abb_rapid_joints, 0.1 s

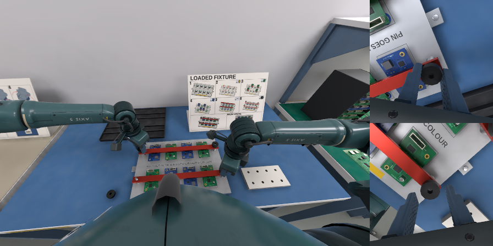R joints 71 55 -91 136 -109 87 -156, 297 -179 86, 0 0 -100, 84 -54 0, 40. L joints 92 38 -112 106 -94 69 30, 427 156 66, 0 0 -100, 61 79 0, 28. Torso joints 457. Base. Camera 109 -8 537, 70 -7 -72, -10 -99 0
T_ROB_R: MoveAbsJ [70.9,55.2,-90.6,135.9,-109.5,86.5,-155.8], vmax, fine, tool0;
T_ROB_R: g_MoveTo 40.4;
T_ROB_L: MoveAbsJ [91.7,38.4,-112.4,105.6,-94.4,69.4,30.1], vmax, fine, tool0;
T_ROB_L: g_MoveTo 27.7;
Set_torso [457.3];
Set_base [0.0,0.0,0.0];

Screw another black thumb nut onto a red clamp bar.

T_ROB_R: MoveAbsJ [71.0,55.1,-90.5,135.9,-109.4,86.6,-155.7], vmax, fine, tool0;
T_ROB_L: MoveAbsJ [91.7,38.4,-112.5,105.5,-94.3,69.5,2.9], vmax, fine, tool0;
T_ROB_L: g_MoveTo 0.5;
